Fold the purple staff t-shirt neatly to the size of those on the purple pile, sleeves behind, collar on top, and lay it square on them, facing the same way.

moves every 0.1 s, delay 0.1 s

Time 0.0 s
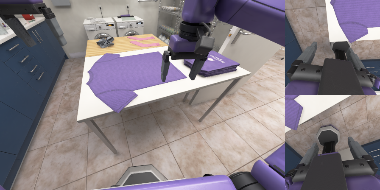C547 R531550316500600500600500508094e597520271 L418528337500600500600500508094e428509261

hold
R500499500 L500499500
R500495500e500496500 L500496500e500496500
R500490500e500491500 L500491500e500490500
R500484500e500484500 L500485500e500484500
R500479500e500479500 L500479500e500478500
R500474500e500474500 L500473500e500475501
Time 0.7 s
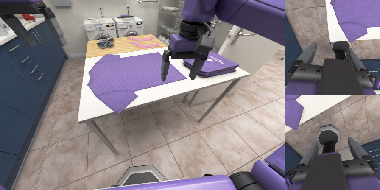C547 R531549316500600500600500508094e597521271 L418528337500600500600500508094e428509261

R500469500e499471499 L500468500e500473502
R500466500e498469499 L500465500e499473504
R500465499e499469499 L500465500e499473503
R500468499e499469499 L500468500e499471502
R500470500e500470500 L500470500e500471500
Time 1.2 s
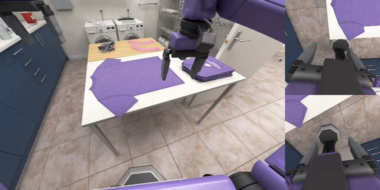C547 R531548316500600500600500508094e596520271 L418526337500600500600500508094e428510262

R500471500e500471500 L500470500e500471500
R500470500e500471500 L500470500e500471500
R500469500e500471500 L500469500e500471500
R500470500e500470500 L500471500e500470499
R500470500e500470500 L500470499e500470500
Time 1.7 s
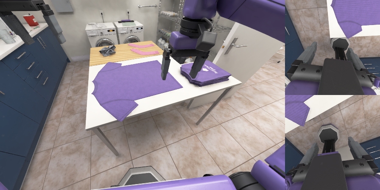C547 R531548316500600500600500508094e596519271 L418526337500600500600500508094e428509262

R500472500e500470500 L500471499e500470499
R500471500e500471500 L500470500e500471500
R500471500e500471500 L500471500e500471500
R500470500e500471500 L500470500e500471500
R500470500e500471500 L500470500e500471500
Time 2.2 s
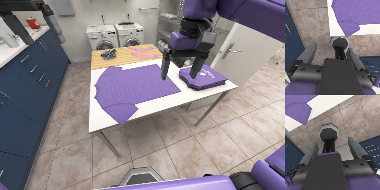C546 R531548316500600500600500508094e596520271 L418526337500600500600500508094e428510262

R500471500e500471500 L500471500e501470499
R500471500e500471500 L500471500e501470499
R500470500e500471500 L500470500e500471500
R500470500e500470500 L500470500e500470500
R500470500e500470499 L500470500e500470500
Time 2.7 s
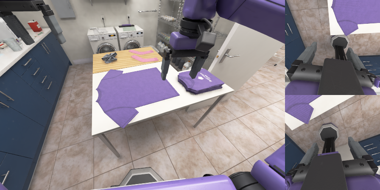C547 R531548316500600500600500508094e596520271 L418526337500600500600500508094e428510262

R500471500e500470499 L500471500e500470499
R500471499e500471500 L500470500e500471500
R500470499e500471500 L500470500e500471500
R500470500e500471500 L500470500e500471500
R500473500e501471500 L500473500e500469498
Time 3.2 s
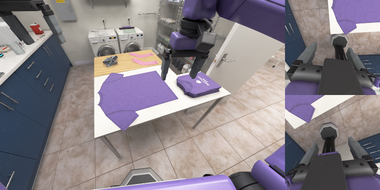C547 R531548316500600500600500508094e596520271 L418526337500600500600500508094e428510262

R500477500e502473501 L500477500e501468495
R500482500e502479501 L500482499e501474496
R500488500e502486501 L500488499e501483497
hold
R500497500
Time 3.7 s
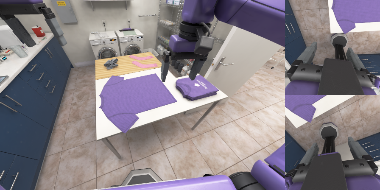C546 R531550316500600500600500508094e597520271 L418528337500600500600500508094e429509261

hold
hold
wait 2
B500500497
B500500490
B500500480
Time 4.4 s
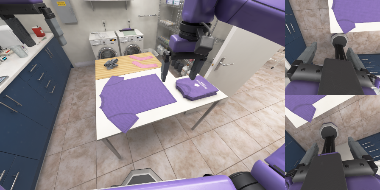C546 R531550316500600500600500508094e597520271 L418528336500600500600500508094e429508261

B500500470
R503500500 L502499501 B500500462
L503499501 B500500454
B500500446
B500500439
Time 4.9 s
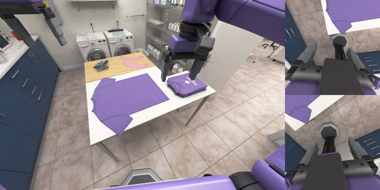C547 R531550316500600500600500508094e597520271 L418528337500600500600500508094e429509261

L501500500 B500500433
B500500427
R501499499 B500500422
B500500418
B500500416
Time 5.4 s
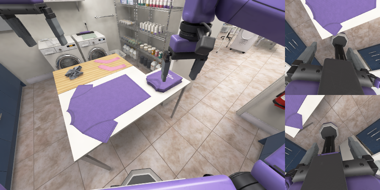C547 R531550316500600500600500508094e599520268 L418528337500600500600500508094e430509264

L501499500 B500500414
B500500413
R500500499 B500500412
B500500413
B500500416
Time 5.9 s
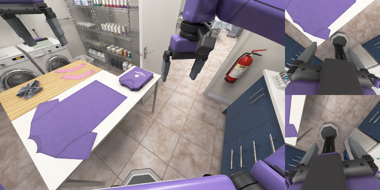C547 R531550316500600500600500508094e597520271 L418528337500600500600500508094e429509262

B500500419
B500500423
L499500499 B500500428
B500500434
L499500499 B500500440
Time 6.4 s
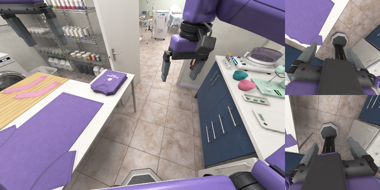C547 R531550316500600500600500508094e597520271 L418528337500600500600500508094e429509262

B500500447
B500500456
L498500499 B500500464
R498500500 L498500499 B500500473
B500500481
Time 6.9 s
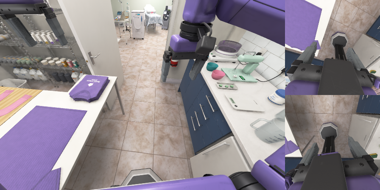C547 R531550316500600500600500508094e598520270 L418528337500600500600500508094e429509262

L498500499 B500500491
R498499500 L498500499 B505500498
B516500501
B532500501
B545500500
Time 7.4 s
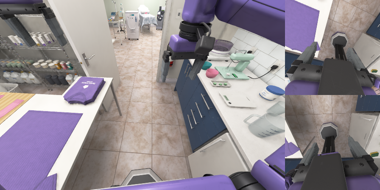C546 R531549317500600501600500508094e597520273 L418527337500600500600500508094e428509263

B556500501
R500503508 B561500501
B563500501
B560500500
B554500500
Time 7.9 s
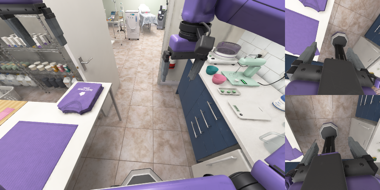C547 R531550316500600500600500508094e597520270 L418528336500600500600500508094e428508260

B543500500
B529500500
B513500501
B503500503
B499500509
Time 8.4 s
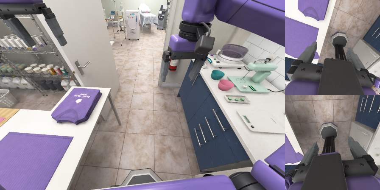C547 R531550316500600499600500508094e597520269 L418529336500600499600500508094e429508259

B499500518
B500500527
B500500534
L498502503 B500500541
L498500499 B500500548
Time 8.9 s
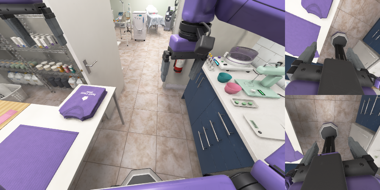C547 R531550316500600500600500508094e597520271 L418528336500600500600500508094e428509261

Re500502503 B500500555
R499499497 B500500561
R498500500 L499500499 B500500566
B500500571
B500500576
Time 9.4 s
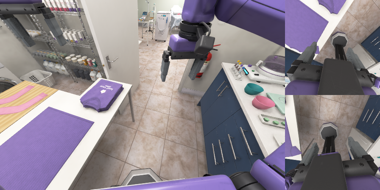C546 R530549316500600500600500508094e597520272 L417528336500600500600500508094e428509262

L499500499 B500500580
B500500583
B500500585
B500500587
B500500588
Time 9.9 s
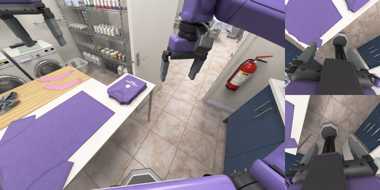C546 R530550316500600500600500508094e597520272 L417528336500600500600500508094e428508261

B500500589
L500499499 B500500589
B500500588
B500500585
B500500583
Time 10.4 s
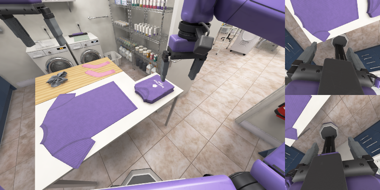C547 R530550316500600500600500508094e597520272 L417528336500600500600500508094e428508261

B500500580
B500500576
B500500571
B500500566
B500500560
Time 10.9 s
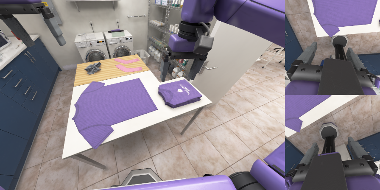C547 R530550316500600500600500508094e597520272 L417528336500600500600500508094e428508261

L501500500 B500500554
B500500547
B500500540
R502500500 B500500533
B500500525
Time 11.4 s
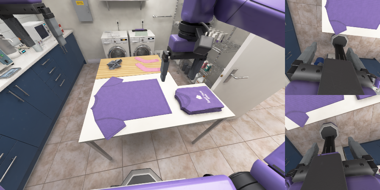C547 R530550316500600500600500508094e597520272 L417528336500600500600500508094e429508261

L502500500 B500500517
L502500501 B500500509
hold
hold
hold
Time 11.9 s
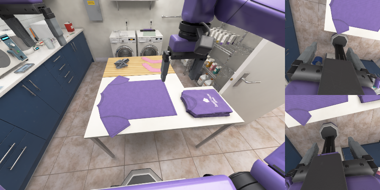C546 R531550317500600500600500508094e597520272 L418528336500600500600500508094e429508261

hold
R500500499
hold
hold
hold
R502507503500503500500 L502508499
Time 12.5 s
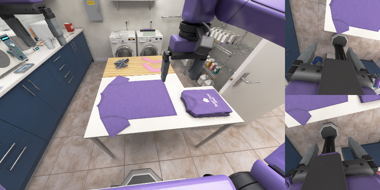C547 R531550316500600500600500508094e597520272 L418528337500600500600500508094e429509261

R505514505500506500497 L503517498
R507522508500509500500 L505526497
R509525510500510500500 L507530496500500500497
R510529511500511500500 L508534496
R511531512500513500496 L509537495
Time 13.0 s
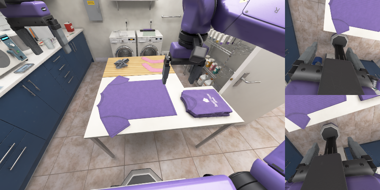C546 R533556319500600500600500499091e599523273 L419536336500600500600500508091e430506257

R511534513500514500500 L509540495
R512536514500515500500 L509542494500500500496
R513538515500515500500 L509545494
R513540516500516500495 L510547494
R514541516501517500500 L511550494
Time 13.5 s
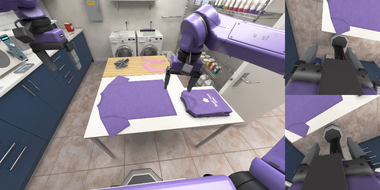C546 R537568324500600500598500482087e604529276 L422550334500600500600500508087e432504251

R514543517501518500500 L511551494501500500496
R515544517500518500500 L511553493
R515545517500518500495 L511554493
R516547518500519500500 L512555493500500500500
R516548518500519500500 L512556493500500500497
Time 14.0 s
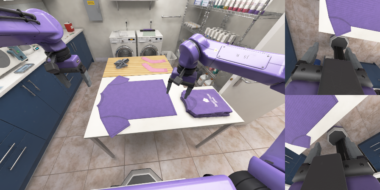C546 R543587331500600500590500457077e608536278 L427573331500600500600500508083e435503249

R516548519501519500500 L513557493
R516548518501519500495 L512557493
R516548518501520500500 L512557492
R516548518500520500497 L512557492500500500495
R516548519500520500500 L513557492
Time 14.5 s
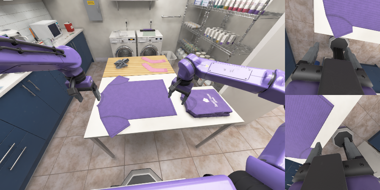C547 R549606338500600500576500434069e611544281 L432595329500600500600500508075e437504252

R516548519500519500500 L513557493
R516548519501519500500 L512557493
R516547518501519500495 L512556493501500500497
R515546517501519500500 L511555493
R515545517500518500500 L511553493
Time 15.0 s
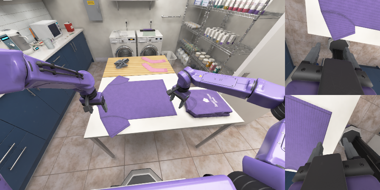C547 R555623345500600500558500418064e611552284 L436615326500600500600500508072e439508261

R515543517500518500500 L511552493
R514542517500517500496 L511550493500499500497
R513540516501517500500 L511549494
R513539515501516500500 L510546494
R512537513501515500500 L510544494
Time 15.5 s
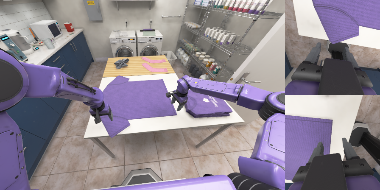C547 R561640351500600499536499407060e609559288 L440636323500600500600500509069e442515272

R512535513501514500496 L509541495500500500497
R511532512501513500500 L508538495
R510530512501512500500 L507536496
R509527510500511500500 L507533496
R508523509500510500500 L506529496
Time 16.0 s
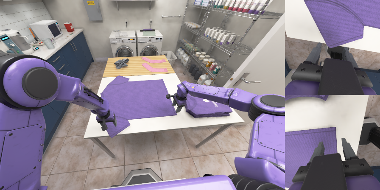C547 R565654356500600500518500402056e607565292 L444652322500600499600500509066e444524281

R506516506 L504519497
L502510498
hold
hold
hold
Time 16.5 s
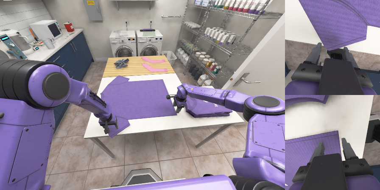C547 R568660359500600500509500400056e605568294 L446660320500600500600500509066e445529285

hold
R500503501 L500504500
R500507501 L500507500
R499511500 L500511500
R499514500 L500513500
R499516500 L500516500
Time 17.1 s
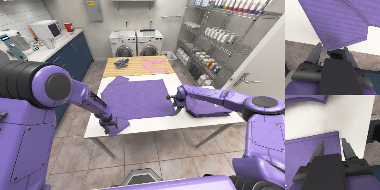C546 R568661359500600500509500400056e605569294 L446661320500600500600500509066e445530286

R500517500 L500518500
R501518500 L500518500
R501518500 L500518500
R500518500 L500517499
R500516500 L500517500
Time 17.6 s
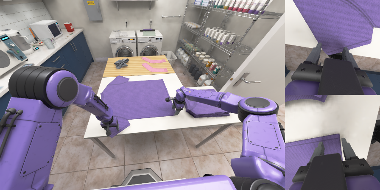C547 R568668359500600500509500400056e604572295 L446668320500600499600500509066e445535289

R500515500 L500515500
R500512500 L500513500
R500508500
L500504500501500500497
R500505500500500500497 L500504500500500500496
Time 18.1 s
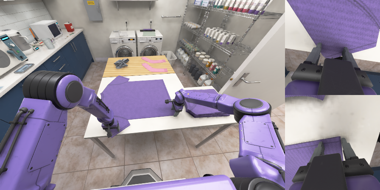C546 R568673359500600500509500400056e602575296 L446673321500600500600500509066e445539292

hold
L500504500499500500503
hold
hold
hold
R500504499498500500496 L500503500500500500492
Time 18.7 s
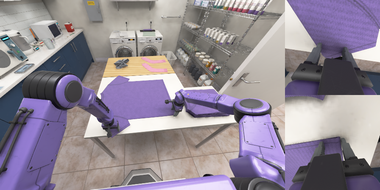C546 R568673360500600502509502400053e602575297 L446673321500600500600500509065e445540292

R500503499498500500490 L500503500500500500490
L500502500500500500490
R501503499498500500494 L500502500500500500490
L500502500499500500494
hold
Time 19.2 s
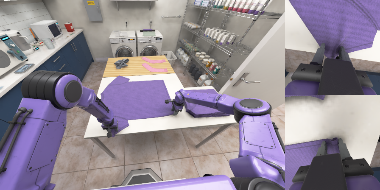C546 R567673360500600501509501400037e602575297 L446673321500600501600499509046e445539292

hold
hold
L500502500500500501500
R500503499499500500494 L500502500500500501493
hold
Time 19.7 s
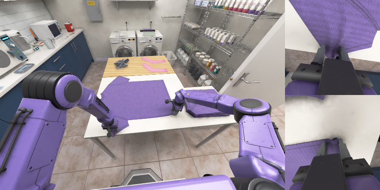C546 R568673360500600501509501400037e602575297 L446673321500600500600500509043e445539292

hold
hold
R501503499499500500495 L500502500500500500493
hold
hold
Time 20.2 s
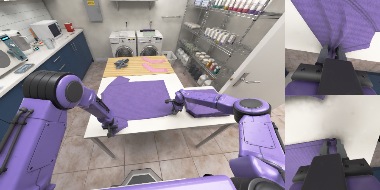C546 R567673360500600501509501400027e602575297 L446673321500600500600500509029e445539292

hold
R501503499499500500493 L500502500499500500492
hold
R501503499499500500495 L500502500500500500493
hold
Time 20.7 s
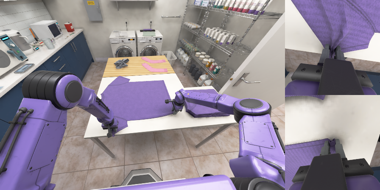C546 R567673360500600501509501400020e602575297 L446673321500600500600500509022e445539292

R501503499499500499492 L500502500500500500492
R501503499499500499492 L500502500500500500492
hold
hold
hold
